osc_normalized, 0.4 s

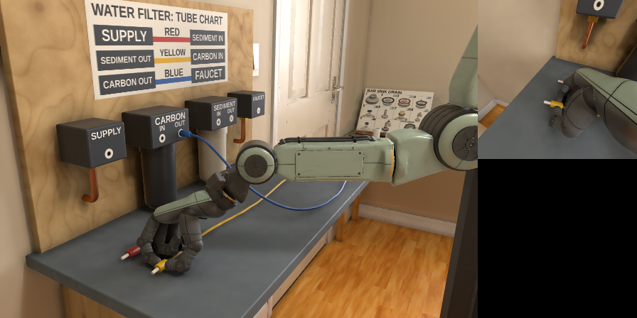R 559 -389 857, 45 15 -88, 32 -95 0, 1, tips 23 40 127, 27 68 129, 8 53 85, -13 48 75. Base. Camera 853 164 1251, -63 -73 -29, -76 65 0

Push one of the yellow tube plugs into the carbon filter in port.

[0.000, 0.000, 0.000, 0.000, 0.000, 0.000, 1.00, -0.002, -0.037, 0.016, -0.009, 0.036, 0.021, 0.000, 0.000, -0.030, 0.000, 0.004, -0.024, 0.000, 0.000, 0.000]
